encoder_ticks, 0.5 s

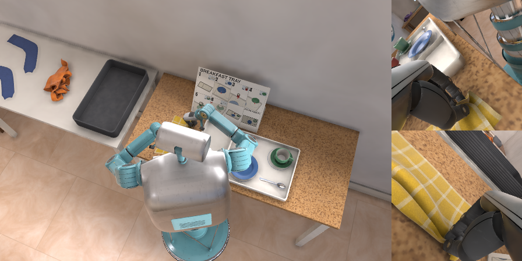R joints 38 23 -43 96 48 -67 -17, 482 -67 19, 0 0 -100, 50 86 0, 0, tips 15 32 123, 19 44 123, 5 44 124. L joints 39 26 -57 108 73 -83 -58, 310 35 18, -1 0 -100, 50 86 0, 0, tips 17 -39 122, 20 -54 123, 4 -44 124. Torso joints 309. Base. Camera -497 -30 1847, 46 -3 -89, -15 -99 -4
2480,2311,1557,3141,2599,1281,1850,0,15,32,123,19,44,123,5,44,124,2489,2340,1397,3275,2874,1107,1390,0,17,-39,122,20,-54,123,4,-44,124,309,0,0,2048

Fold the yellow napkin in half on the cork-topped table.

2562,2266,1558,3152,2604,1195,1906,0,17,48,118,19,35,119,5,40,122,2544,2380,1453,3337,2959,1041,1434,0,17,-49,118,20,-48,121,5,-40,122,309,0,0,2048
